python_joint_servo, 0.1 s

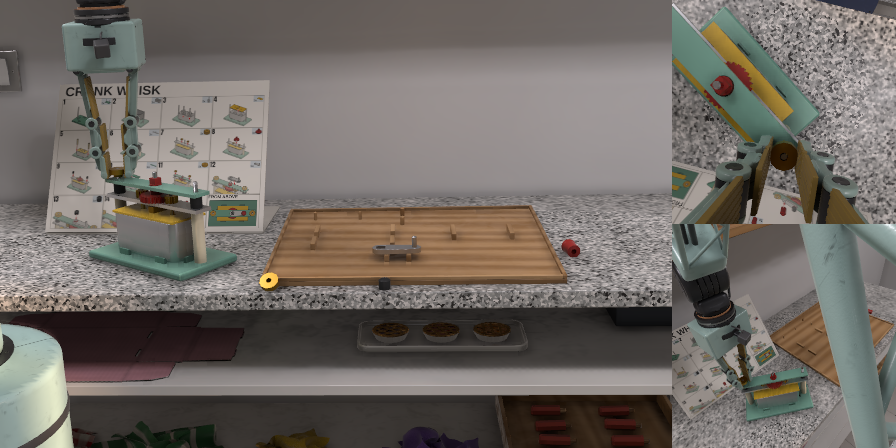R joints 48 16 124 0 40 167, 406 -416 161, 0 0 -100, 56 83 0, 26. Torso joints 49. Base. Camera -1131 209 492, 79 -55 -27, -58 -81 -3
arm.servo_j([0.833, 0.280, 2.160, -0.007, 0.703, 2.914])
arm.gripper.move(0.026)
torso.move(0.049)
base.move(0.000, 0.000, 0.000)

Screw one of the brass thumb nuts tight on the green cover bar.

arm.servo_j([0.831, 0.279, 2.158, -0.007, 0.705, 2.937])
arm.gripper.move(0.000)
